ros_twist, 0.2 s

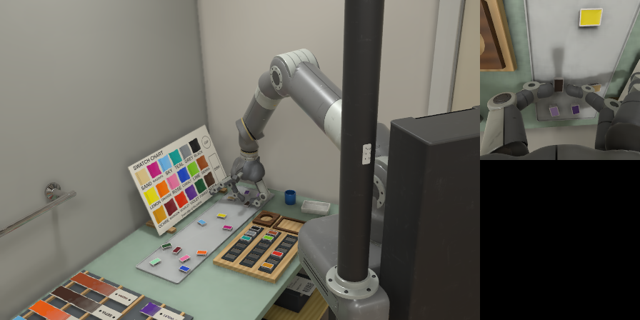R 744 118 20, 8 7 -99, 73 67 11, 19, tips 0 -22 158, 30 124 157, 0 20 160, -30 124 157. Base. Camera -659 500 843, 88 -23 -41, -28 -96 -6

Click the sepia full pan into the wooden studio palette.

twist: {linear: {x: -0.001, y: -0.001, z: -0.025}, angular: {x: 0.00, y: 0.00, z: 0.00}}
gripper: {position: 0.011}
thumb: {thumb_x: 0.000, thumb_y: 0.029, thumb_z: -0.001}
index: {index_x: 0.000, index_y: 0.000, index_z: 0.000}
middle: {middle_x: 0.000, middle_y: -0.024, middle_z: -0.001}
ring: {ring_x: 0.000, ring_y: 0.000, ring_z: 0.000}
cmd_vel: {linear: {x: 0.000, y: 0.000}, angular: {z: 0.00}}
